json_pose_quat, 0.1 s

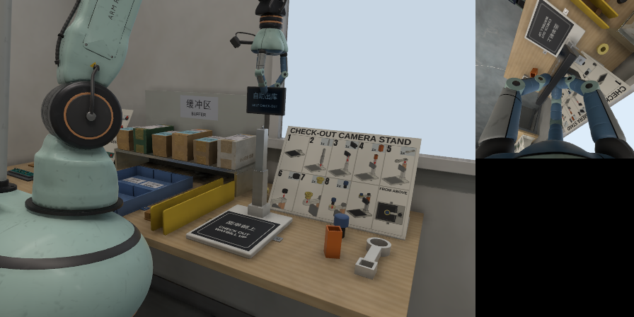R 407 -165 398, -4 0 -100, 100 1 -4, 6, tips 0 -15 146, 5 7 142, -6 7 143. Base. Camera -420 -565 420, 84 49 -23, 51 -86 3
{"arm": {"position": [0.407, -0.165, 0.398], "rotation": [0.015, -0.704, -0.710, 0.013], "gripper": 0.006, "thumb": [0.000, -0.015, 0.146], "index": [0.005, 0.007, 0.142], "middle": [-0.006, 0.007, 0.143]}, "base": [0.000, 0.000, 0.000]}

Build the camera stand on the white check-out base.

{"arm": {"position": [0.427, -0.137, 0.383], "rotation": [0.017, -0.703, -0.711, 0.009], "gripper": 0.007, "thumb": [0.000, 0.007, 0.132], "index": [-0.012, -0.007, 0.128], "middle": [0.012, -0.007, 0.128]}}
